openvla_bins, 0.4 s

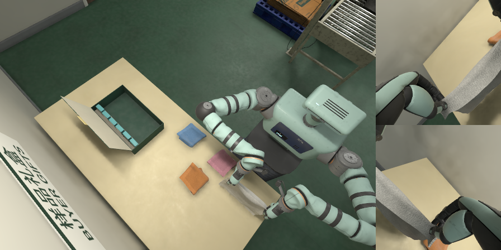R 219 260 1020, 5 28 96, -69 70 -17, 0, tips 12 34 103, 16 47 105, 3 46 103. L 361 386 976, 5 29 96, 69 -70 18, 0, tips 12 -35 103, 15 -48 104, 4 -47 104. Base. Camera 1257, 7 -41 -91

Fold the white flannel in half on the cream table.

128 128 128 128 128 128 0 128 128 128 128 128 128 128 128 128 128 128 128 128 128 128 0 128 128 128 128 128 128 128 128 128 128 128 128
